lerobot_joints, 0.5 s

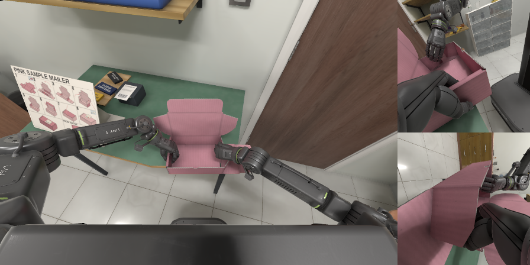R joints 11 44 -50 113 27 -36 -45, 438 -104 817, 64 -6 -76, 5 100 -4, 5, tips 12 28 105, 17 45 104, 3 45 105, -11 45 102, -24 43 92. L joints 59 42 -94 85 -66 55 119, 396 125 807, -34 1 -94, 2 100 0, 5, tips 14 -30 104, 17 -47 104, 4 -48 104, -10 -47 102, -23 -48 91. Torso joints 780. Base. Head 0 56. Camera 124 0 1437, 55 0 -83, 0 -100 0
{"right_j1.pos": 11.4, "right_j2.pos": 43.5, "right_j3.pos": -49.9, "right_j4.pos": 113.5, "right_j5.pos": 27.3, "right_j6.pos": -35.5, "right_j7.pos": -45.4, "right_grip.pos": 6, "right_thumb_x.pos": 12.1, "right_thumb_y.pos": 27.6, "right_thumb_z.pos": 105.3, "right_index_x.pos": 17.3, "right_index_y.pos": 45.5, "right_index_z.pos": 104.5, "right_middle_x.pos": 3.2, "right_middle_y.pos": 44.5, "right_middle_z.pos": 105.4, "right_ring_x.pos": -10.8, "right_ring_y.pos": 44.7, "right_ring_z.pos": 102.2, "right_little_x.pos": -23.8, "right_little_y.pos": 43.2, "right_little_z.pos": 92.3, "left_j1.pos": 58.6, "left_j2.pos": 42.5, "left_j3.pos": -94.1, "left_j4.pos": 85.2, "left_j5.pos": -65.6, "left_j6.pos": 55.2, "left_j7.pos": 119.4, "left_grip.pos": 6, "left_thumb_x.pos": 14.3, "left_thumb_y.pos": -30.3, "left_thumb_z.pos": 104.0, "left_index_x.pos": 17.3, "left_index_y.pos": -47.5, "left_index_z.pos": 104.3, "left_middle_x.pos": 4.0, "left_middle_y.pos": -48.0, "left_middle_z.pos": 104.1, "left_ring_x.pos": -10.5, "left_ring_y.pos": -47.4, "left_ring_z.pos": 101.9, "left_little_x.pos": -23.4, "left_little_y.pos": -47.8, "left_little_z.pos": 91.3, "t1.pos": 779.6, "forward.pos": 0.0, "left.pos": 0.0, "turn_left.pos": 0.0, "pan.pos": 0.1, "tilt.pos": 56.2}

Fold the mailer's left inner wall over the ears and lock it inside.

{"right_j1.pos": 17.1, "right_j2.pos": 46.8, "right_j3.pos": -50.3, "right_j4.pos": 114.6, "right_j5.pos": 42.3, "right_j6.pos": -42.8, "right_j7.pos": -42.9, "right_grip.pos": 63, "right_thumb_x.pos": 12.8, "right_thumb_y.pos": 4.2, "right_thumb_z.pos": 104.4, "right_index_x.pos": 17.3, "right_index_y.pos": 74.1, "right_index_z.pos": 105.3, "right_middle_x.pos": 3.2, "right_middle_y.pos": 69.6, "right_middle_z.pos": 105.3, "right_ring_x.pos": -10.9, "right_ring_y.pos": 72.9, "right_ring_z.pos": 102.2, "right_little_x.pos": -23.9, "right_little_y.pos": 76.0, "right_little_z.pos": 91.2, "left_j1.pos": 58.4, "left_j2.pos": 42.6, "left_j3.pos": -94.1, "left_j4.pos": 85.3, "left_j5.pos": -65.5, "left_j6.pos": 55.0, "left_j7.pos": 119.5, "left_grip.pos": 0, "left_thumb_x.pos": 17.7, "left_thumb_y.pos": -47.6, "left_thumb_z.pos": 97.1, "left_index_x.pos": 16.9, "left_index_y.pos": -41.1, "left_index_z.pos": 102.0, "left_middle_x.pos": 4.1, "left_middle_y.pos": -46.2, "left_middle_z.pos": 103.4, "left_ring_x.pos": -9.8, "left_ring_y.pos": -45.1, "left_ring_z.pos": 101.0, "left_little_x.pos": -23.2, "left_little_y.pos": -47.8, "left_little_z.pos": 91.3, "t1.pos": 779.7, "forward.pos": -0.1, "left.pos": 0.0, "turn_left.pos": 0.0, "pan.pos": 0.0, "tilt.pos": 56.2}
